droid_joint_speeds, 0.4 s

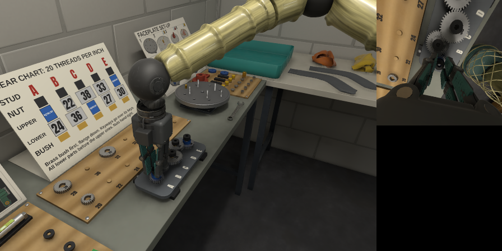R joints 111 20 65 98 -72 -71 145, 726 48 70, -1 0 -100, -97 -26 1, 19. Torso joints 565. Camera 356 402 509, 51 -67 -53, -79 -61 1

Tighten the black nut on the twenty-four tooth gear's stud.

[0.01, -0.01, -0.01, 0.00, 0.00, 0.00, 0.03, 0.74, 0.000]
